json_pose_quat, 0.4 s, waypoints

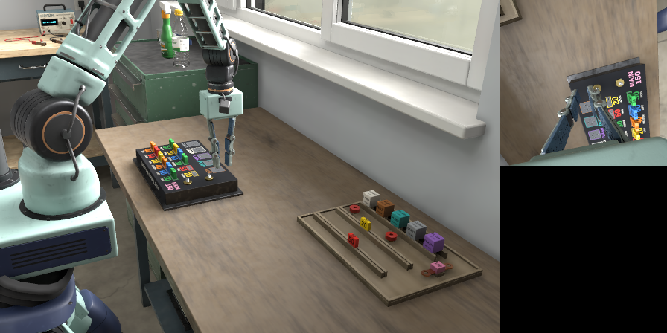R 445 260 104, 0 -1 -100, -100 1 0, 21. Base. Camera -14 -897 645, 38 83 -41, 91 -42 0
{"arm": {"position": [0.445, 0.260, 0.104], "rotation": [0.004, 0.705, -0.709, 0.004], "gripper": 0.021}, "base": [0.000, 0.000, 0.000]}

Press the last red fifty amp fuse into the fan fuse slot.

{"arm": {"position": [0.500, 0.119, 0.104], "rotation": [0.005, 0.705, -0.709, 0.005]}}
